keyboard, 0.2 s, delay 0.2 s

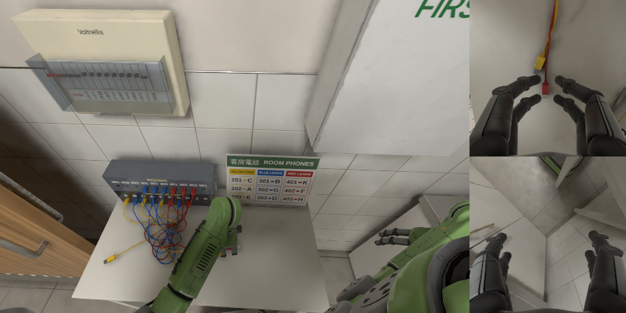R 534 681 191, 0 100 0, -72 0 69, 126, tips 18 -74 147, 18 74 147, -18 74 147, -18 -74 147. L -27 766 254, 0 100 0, -15 0 99, 21, tips 18 18 146, 18 -19 147, -18 -19 147, -18 18 147. Base. Camera 1661, 0 75 66, 100 0 0

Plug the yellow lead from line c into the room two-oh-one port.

L> d3 f6 k1 j6
